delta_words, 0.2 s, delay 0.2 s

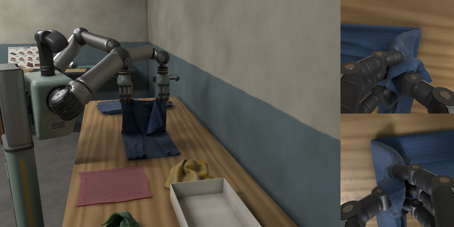R -44 445 1750, -1 100 -1, 21 0 -98, 1, tips 0 -5 142, 23 2 144, 0 13 147, -23 4 144. L -254 443 1715, -1 100 0, -21 -1 98, 0, tips 0 4 142, 23 -2 143, 0 -14 147, -23 -4 144. Base. Camera 674, 0 29 96, 100 0 0

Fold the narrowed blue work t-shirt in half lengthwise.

R right 8 down 10 near 23 tipaway 1 close 1t500509495i500499499m500487495r500498499 L right 4 down 9 near 24 close 1t500491495i500499500m500511496r500501499 B500500500
